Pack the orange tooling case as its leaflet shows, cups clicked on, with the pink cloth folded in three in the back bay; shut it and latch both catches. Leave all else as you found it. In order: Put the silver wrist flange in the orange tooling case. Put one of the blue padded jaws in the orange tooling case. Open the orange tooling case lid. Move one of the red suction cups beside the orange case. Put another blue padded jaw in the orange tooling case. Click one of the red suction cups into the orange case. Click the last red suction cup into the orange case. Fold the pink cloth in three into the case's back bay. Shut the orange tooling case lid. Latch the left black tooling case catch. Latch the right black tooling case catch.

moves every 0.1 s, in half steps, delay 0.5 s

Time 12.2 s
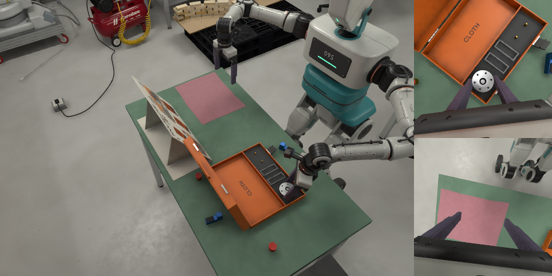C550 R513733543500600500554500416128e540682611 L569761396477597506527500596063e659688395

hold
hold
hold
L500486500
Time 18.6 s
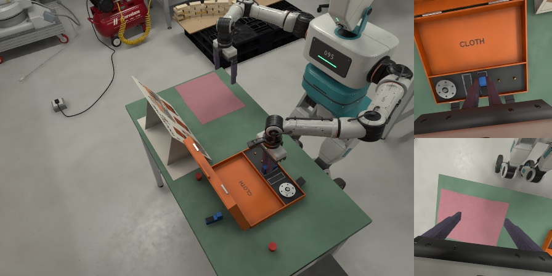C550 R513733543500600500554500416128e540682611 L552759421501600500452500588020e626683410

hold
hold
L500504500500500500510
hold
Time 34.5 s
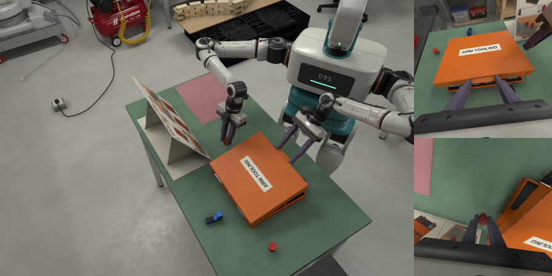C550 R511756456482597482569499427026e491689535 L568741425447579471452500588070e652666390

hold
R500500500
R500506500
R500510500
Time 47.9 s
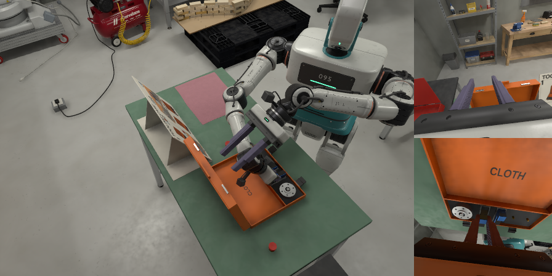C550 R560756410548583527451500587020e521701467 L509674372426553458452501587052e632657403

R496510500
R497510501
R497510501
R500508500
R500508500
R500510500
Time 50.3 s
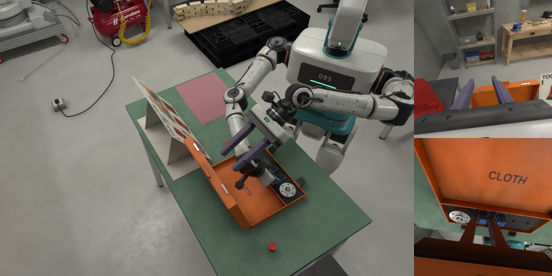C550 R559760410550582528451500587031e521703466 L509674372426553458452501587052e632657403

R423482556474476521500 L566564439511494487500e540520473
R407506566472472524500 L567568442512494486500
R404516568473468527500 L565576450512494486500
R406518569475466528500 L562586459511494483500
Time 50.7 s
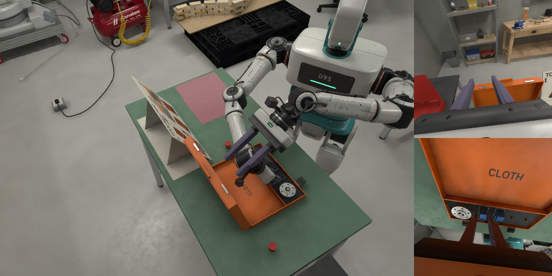C550 R559756410549583527451500587031e520700467 L512676369427555459451500587052e635659400

R408516568477468529500 L558596473512492481500
R413514564480470528500 L551602487512490481500e519524489
R433512549487476522500 L547604494512490481500e511522492
R457508532493484514500 L546606498513490482500e508526493
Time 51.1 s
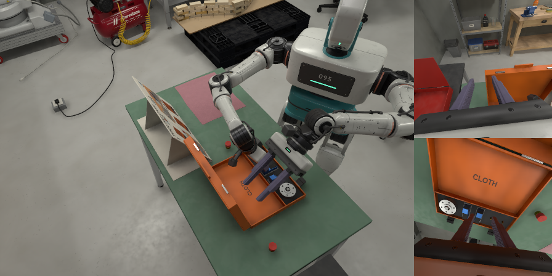C550 R542749422532593517436507577053e505696483 L527691354435565461447498585052e644664393

R479502514496492507500 L543608499513488482500
L539606497512486484500
L529604495512488486500
L519596489508490488500
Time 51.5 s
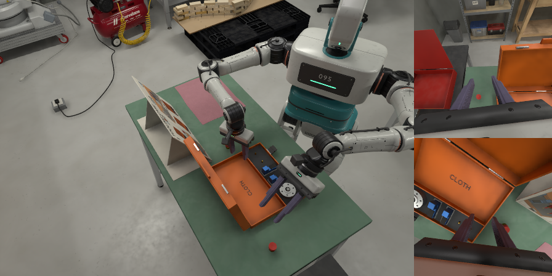C550 R522753437507600503418504558053e494695506 L540712348446576463441498581052e649671390

L505574489504494493500
R500500500 L498546490502498496500e478514505
L498520495e487502503
L499502497e496500500
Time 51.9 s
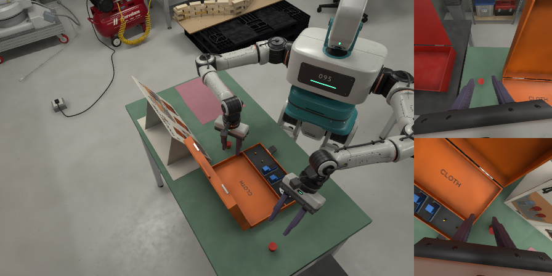C550 R516754441500600500414500551053e492694513 L549733347459585466435499576052e650678388

Le498500499
hold
hold
hold
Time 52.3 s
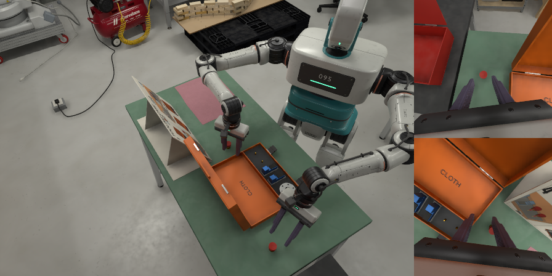C550 R516754441500600500414500551053e492694512 L552752345467589469430500572052e645685389

hold
L490516493
L479532488498498499500
L478540487
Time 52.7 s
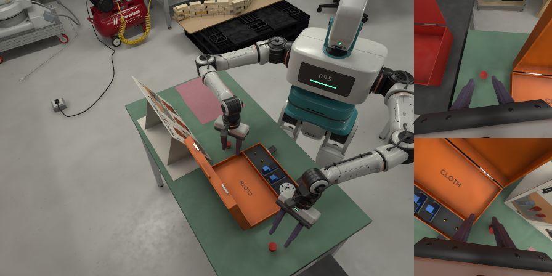C550 R516753441500600500414500551053e492694512 L552753345467589469430500572052e645685389

L482538487500500500460
R500500500 L490530488499500502460
L493520492499500502460
L495510497500500500460
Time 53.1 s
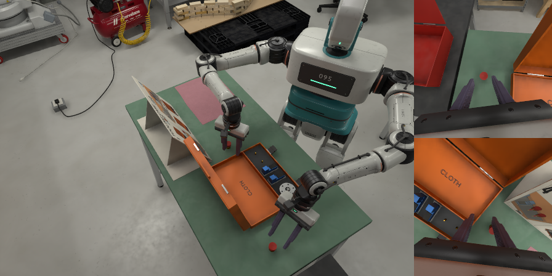C550 R516754441500600500414500551053e492694512 L551754344467589469430500572052e644686389

hold
L500504500
hold
hold
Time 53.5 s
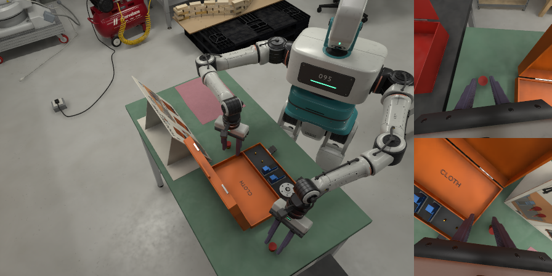C550 R516754441500600500414500551053e492694512 L547762341468589468430500571040e637691392

hold
L507482508
L515458519501502498500
L519440543502510496500
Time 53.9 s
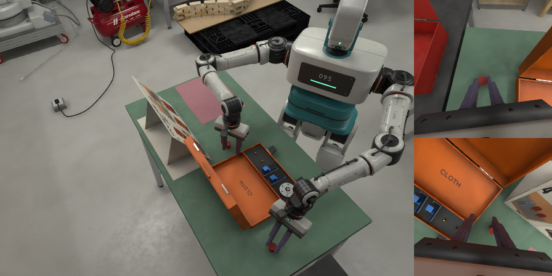C550 R516754441500600500414500551053e492694512 L547763341468589468430500571025e636692392

L516442571503520495500
L511458595504534493500e535464488
L502474613506546492500e523470494
L498482622506552492500
L497486623506554492500
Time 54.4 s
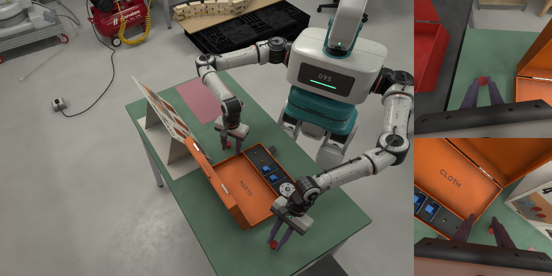C550 R516754441500600500414500551053e492694512 L548759343468589468430500572025e640689391

L495486623504554496500
L493486622505554498500
L495488623506554501500e500500500
L495494623505554503500e490502502
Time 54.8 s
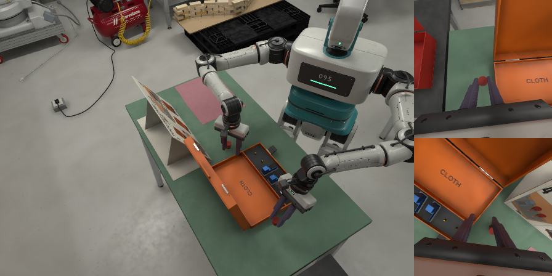C550 R516754441500600500414500551053e492694512 L551750359466591476446502584025e648681388

L493498622504552506500e490510502
L492508621503552508500e485516504
L492522615503548508500
L495534600503542508500
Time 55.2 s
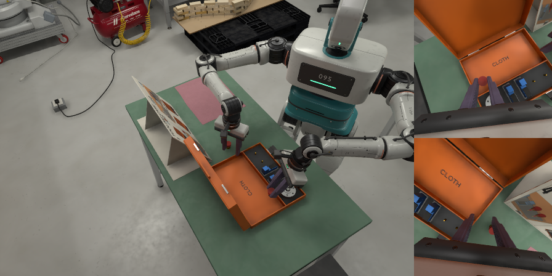C550 R516754441500600500414500551053e492694512 L550746390463593495489500599025e650681388

L495542569501528507500
L497542537500514504500
L499526515501506503500
hold
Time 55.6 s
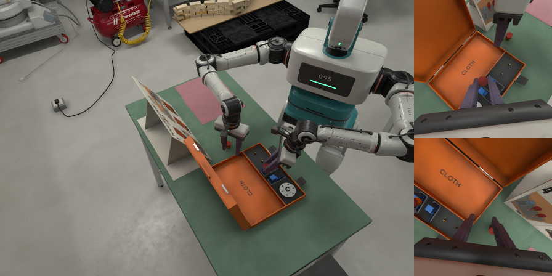C550 R516754441500600500414500551053e492695512 L549746417461591513529499596025e648682388

hold
hold
hold
L500500500
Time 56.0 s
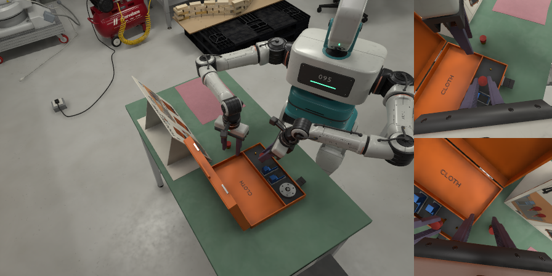C550 R516754441500600500414500551053e492695512 L548754433461589522550500587025e644689389

hold
L502504501
L504508500
L503510499
L500512500
L500512500
L500510500
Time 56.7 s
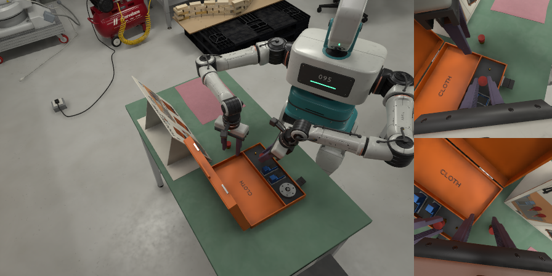C550 R516754441500600500414500551053e492695512 L548755433461589523551500586025e644690389

L500510500
L500510500
L500510500
L500512500
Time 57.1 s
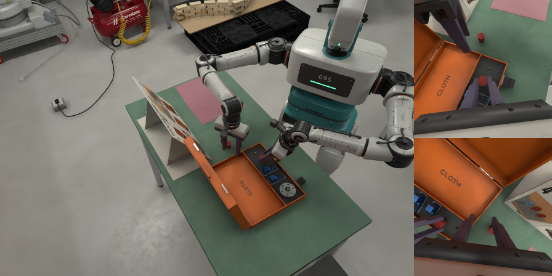C550 R516754441500600500414500551053e492695512 L548757433461589523551500586025e644691389

L500518500
L500522500
L503522499
hold
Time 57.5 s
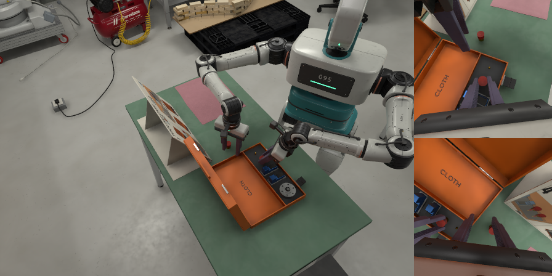C550 R516754441500600500414500551053e492695512 L548759433461589523551500586025e644692389

hold
L500508500
L500498500
L500496500e495488502
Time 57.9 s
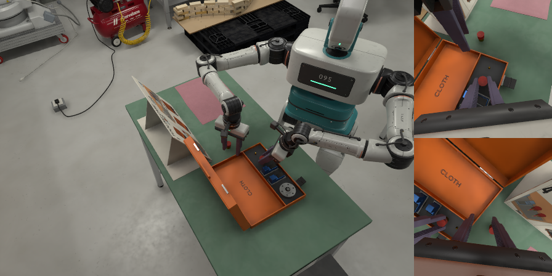C550 R516754441500600500414500551053e492695512 L548760433460589523551500586025e645693389

L500494500
hold
hold
hold
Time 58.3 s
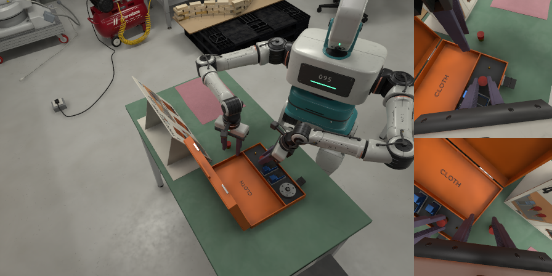C550 R516754441500600500414500551053e492695512 L549760433460589523551500586025e645693389

L500500500
hold
hold
hold
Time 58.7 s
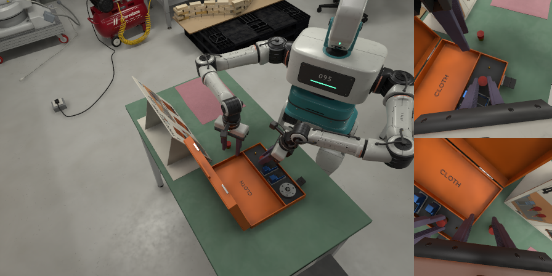C550 R516754441500600500414500551053e492694512 L549760433461589523551500586025e644692389

hold
hold
hold
hold
L500500500500500500511
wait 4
R498498513 L500488500
R494494530 L500468500500500500534
R489490548 L507452495
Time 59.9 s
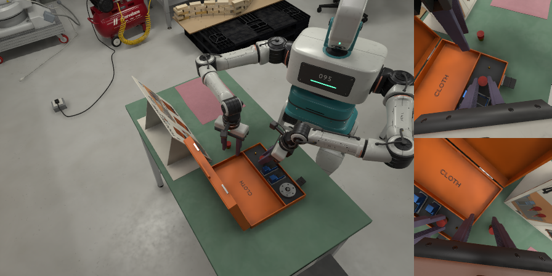C550 R516754441500600500414500551053e492694512 L549760433461589523551500586036e644692389

R489488564500502500500 L520446487
R490494560 L542450474
R492504543 L564462460
R496508522 L576472450e583484485
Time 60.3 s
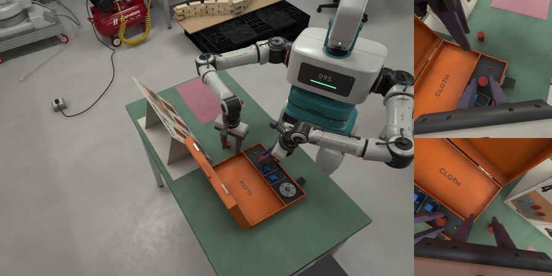C550 R516754442500600500414500551053e492694513 L549759433461589523551500586036e644691389

R498506508 L576478450
L562482459
R500500500 L545488471
L526492484
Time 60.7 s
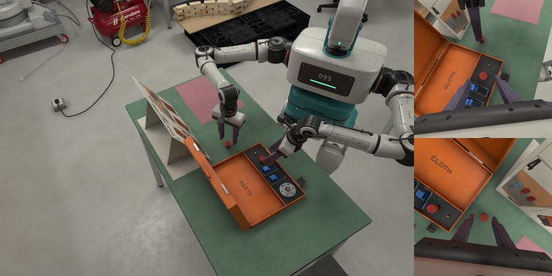C550 R513752456500600499415500552053e491693526 L555746429461589523551500586070e650686387

hold
hold
hold
hold
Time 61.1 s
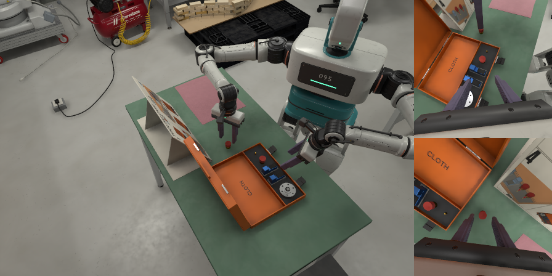C550 R513753458500600500414500552053e491693529 L570741419460589523551500586070e669684385

R500520500
R503540499500498500500
R503546499
R501542498500500500460
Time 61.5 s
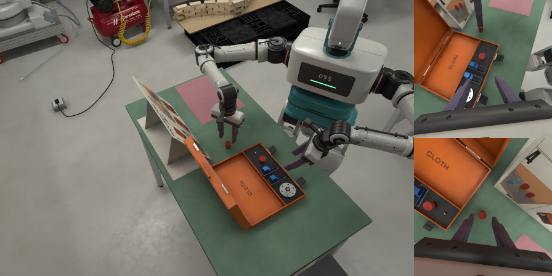C550 R513753458500600500415500552053e491693529 L572741418461589523551500586070e672684385

R498532499500500500460
R499522502500500500460
R499510502500500500460
R500502500500500500473
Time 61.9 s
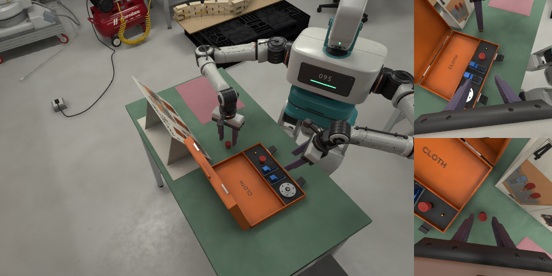C550 R513758457500600500414500551053e491695529 L572741418461589523551500586070e672684385

hold
hold
hold
hold
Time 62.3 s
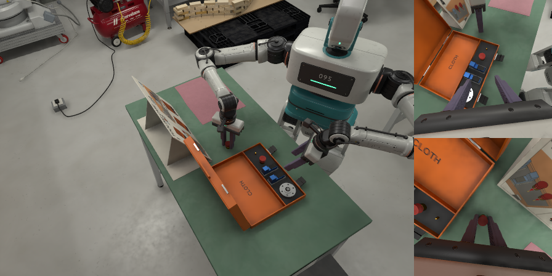C550 R513765457500600500414500551028e491697529 L572741418461589523551500586070e672684385

R500480500
R504458500500498500500
R523448489500488500500
R546452478500476500500
R571468468502464501500
R588486461500456500500e509498418
R594496459500454500500e515498411
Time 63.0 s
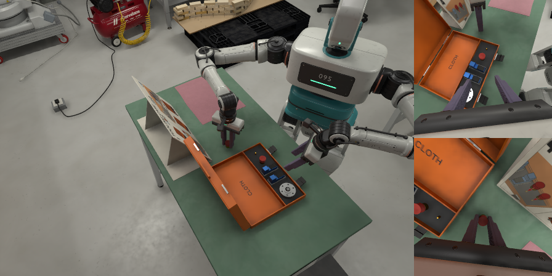C550 R513763457500600500414500551025e491697529 L572741418461589523551500586070e672684385

R588502461498456499500e518500419
R562516473499468497500
R535524484499482497500
R514518494 L500500500
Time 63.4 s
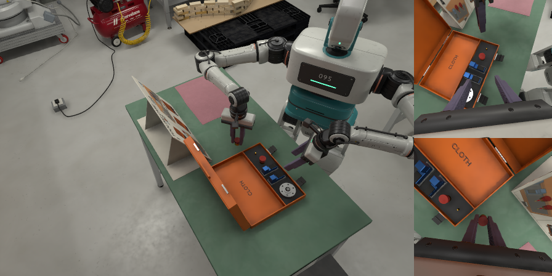C550 R526753452500600501405499531025e491695520 L572741418461589523551500586070e672684385

R504506497500498500500
hold
hold
hold
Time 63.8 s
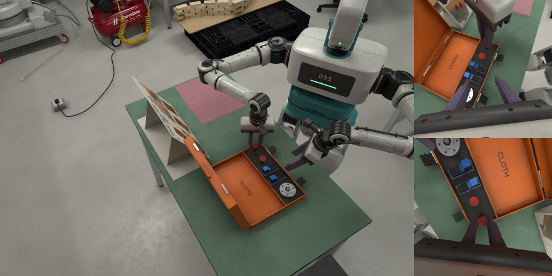C550 R541754445500600500400499505025e495695503 L572741418461589523551500586070e672684385

R500502500
R498506499
R498510499498502499500
R499512497
R498510499
R500510500
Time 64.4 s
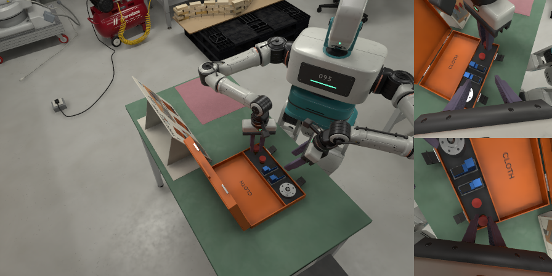C550 R543757444500600500400500501025e495696501 L572741418461589523551500586070e672684385

R500510500
R500512500
R500510500
R500510500
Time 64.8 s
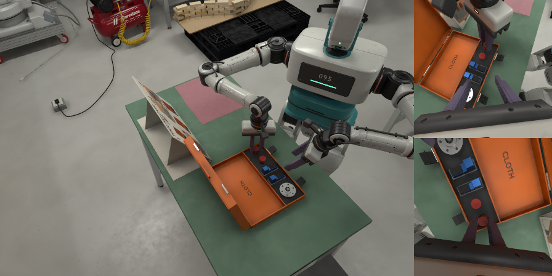C550 R543759444500600500400500502025e495697502 L572741418461589523551500586070e672684385

R500516500
R500520500
R498522499
hold
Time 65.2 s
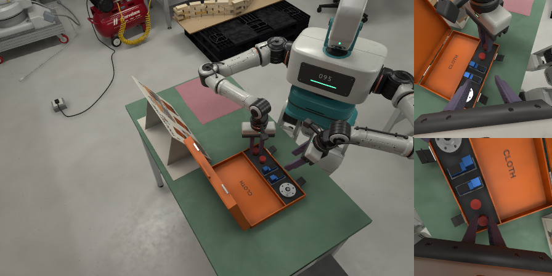C550 R543761444500600500400500502025e495698502 L572741418461589523551500586070e672684385

R498502499
hold
hold
hold
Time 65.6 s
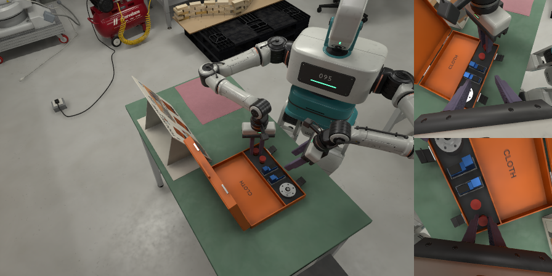C550 R543761444500600499400500502025e495699502 L573741418461589523551500586070e672684385

hold
hold
R498498499
R498496499502498501500
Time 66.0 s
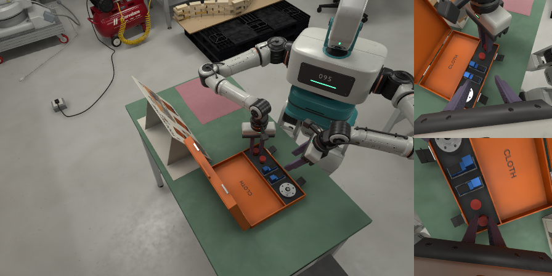C550 R543761444500600500400500502025e495699502 L572741418461589523551500586070e672684385

hold
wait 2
R500500500
hold
hold
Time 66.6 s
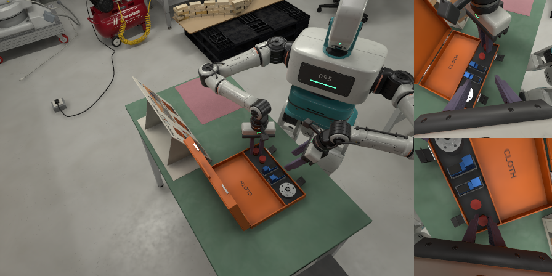C550 R543761444500600500400500501025e496699502 L572741418461589523551500586070e672684385

hold
R500500500500500500511
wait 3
R500494500
R500480500
R500464500500500500534
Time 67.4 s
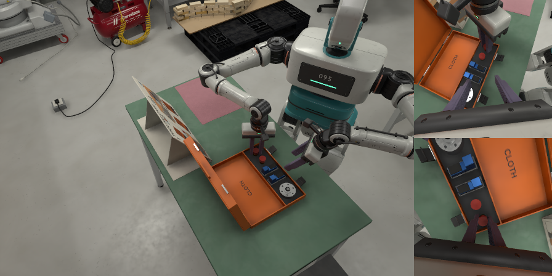C550 R543761444500600500400500501029e496699502 L572741418461589523551500586070e672684385

R499452502
R500450500
R500458500
R500470500
